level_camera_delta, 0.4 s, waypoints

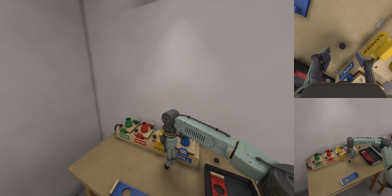R 118 478 436, 0 100 0, -16 0 99, 74. Base. Camera 568, 0 29 96, 100 0 0

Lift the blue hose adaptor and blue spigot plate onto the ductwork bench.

R550403534499528500499 B500500500
